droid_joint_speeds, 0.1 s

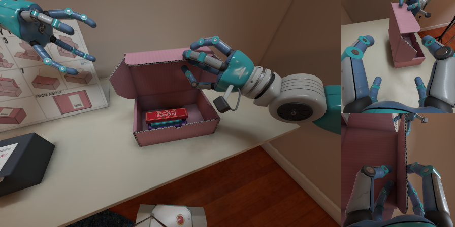R joints 24 40 -54 109 33 10 42, 442 -62 208, 49 86 16, 42 -40 81, 33, tips 0 -24 123, 25 0 123, 0 23 123, -22 0 123. L joints 25 45 -10 95 -71 81 -107, 457 195 233, 1 -89 -46, -67 -35 66, 108, tips 0 61 123, 61 0 123, 0 -61 123, -61 0 123. Torso joints 513. Base. Head 2 46. Camera 167 -29 312, 69 5 -72, 4 -100 -3

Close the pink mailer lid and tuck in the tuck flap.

[-0.04, 0.04, 0.24, 0.33, 0.26, -0.71, 0.28, 0.35, 0.000, -0.088, 0.002, 0.133, 0.000, -0.030, 0.000, 0.054, 0.009, -0.079, 0.000, 0.002, 0.00, 0.00, 0.00, -0.01, 0.00, 0.00, 0.00, 0.14, 0.000, 0.000, 0.000, 0.000, 0.000, 0.000, 0.000, 0.000, 0.000, 0.000, 0.000, 0.000, 0.000, 0.000, 0.000, 0.00, 0.00, 0.00]
